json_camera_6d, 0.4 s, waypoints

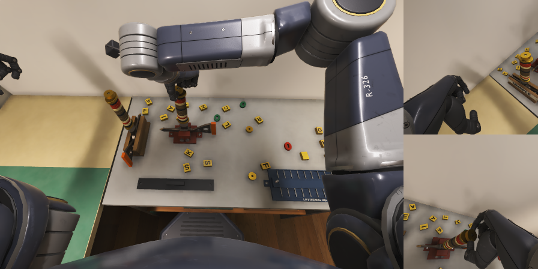R -66 -126 517, 0 50 87, 41 -79 45, 10, tips 14 29 106, 18 64 108, 6 45 62, -10 43 56, -22 42 51. L -491 -122 444, 9 51 86, -19 85 -49, 26, tips 16 -19 107, 16 -75 108, 6 -44 74, -10 -40 66, -21 -39 59. Base. Head 1 60. Camera 1404, 0 -50 -87
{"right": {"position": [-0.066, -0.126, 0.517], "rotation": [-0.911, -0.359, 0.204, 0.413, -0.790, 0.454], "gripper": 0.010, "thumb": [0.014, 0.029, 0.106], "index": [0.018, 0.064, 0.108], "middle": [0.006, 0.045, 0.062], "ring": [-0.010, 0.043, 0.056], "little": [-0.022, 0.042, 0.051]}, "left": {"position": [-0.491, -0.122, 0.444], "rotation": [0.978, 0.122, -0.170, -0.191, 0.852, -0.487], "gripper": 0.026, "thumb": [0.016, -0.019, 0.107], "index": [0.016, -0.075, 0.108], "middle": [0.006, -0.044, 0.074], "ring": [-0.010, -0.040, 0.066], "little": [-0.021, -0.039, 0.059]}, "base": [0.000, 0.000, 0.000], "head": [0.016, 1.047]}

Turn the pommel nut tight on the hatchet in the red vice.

{"right": {"position": [-0.067, -0.126, 0.517], "rotation": [-0.987, -0.141, 0.080, 0.162, -0.855, 0.492], "gripper": 0.016, "thumb": [0.013, 0.024, 0.107], "index": [0.018, 0.069, 0.108], "middle": [0.006, 0.045, 0.062], "ring": [-0.010, 0.043, 0.056], "little": [-0.021, 0.042, 0.051]}, "left": {"position": [-0.491, -0.122, 0.445], "rotation": [0.978, 0.121, -0.172, -0.191, 0.852, -0.488], "gripper": 0.025, "thumb": [0.016, -0.019, 0.108], "index": [0.017, -0.075, 0.108], "middle": [0.006, -0.044, 0.074], "ring": [-0.010, -0.040, 0.066], "little": [-0.022, -0.039, 0.058]}, "base": [0.000, 0.000, 0.000], "head": [0.024, 1.045]}
